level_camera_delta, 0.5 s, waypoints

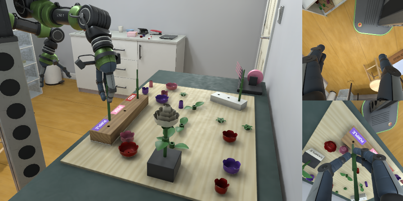R -133 306 691, 0 100 0, -49 0 87, 5, tips 0 -12 145, 12 10 146, -12 10 147. L -508 440 1214, 12 99 10, -76 15 -63, 126, tips 0 75 145, 12 -74 147, -12 -74 147. Base. Camera 1308, 0 42 91, 100 0 0

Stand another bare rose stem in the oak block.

R496510499500500500495t500506498i500496498m500495498 L500500500500500500500 B500500500
